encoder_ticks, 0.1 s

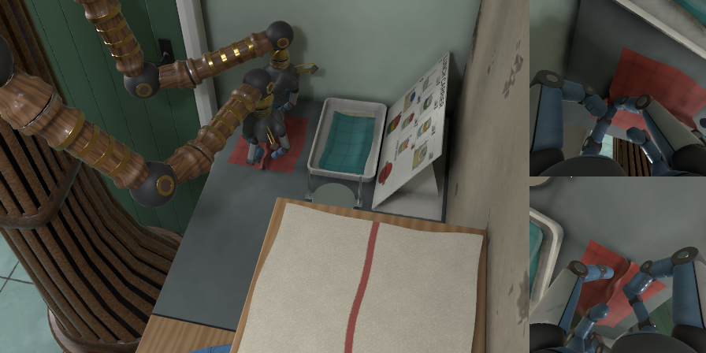R joints 0 31 -66 82 29 -91 -94, 529 186 860, 2 6 -100, -94 35 0, 32, tips 0 -24 177, 34 0 132, 0 27 179, -34 0 132. L joints -17 7 37 100 -4 -108 133, 543 375 861, -5 -2 -100, 89 -45 -4, 0, tips 0 4 175, 34 0 132, 0 -14 179, -34 0 132. Torso joints 540. Base. Camera 760 -1027 2155, -13 65 -75, 99 13 -6
2043,2404,1302,2976,2374,1013,974,32,0,-24,177,34,0,132,0,27,179,-34,0,132,1851,2124,2467,3184,2002,820,3561,0,0,4,175,34,0,132,0,-14,179,-34,0,132,540,0,0,2048

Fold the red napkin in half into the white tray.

2042,2401,1300,2967,2373,1022,969,32,0,-24,177,34,0,132,0,27,179,-34,0,132,1851,2124,2467,3184,2002,820,3561,0,0,-1,172,34,0,132,1,-7,175,-35,0,132,540,0,0,2048
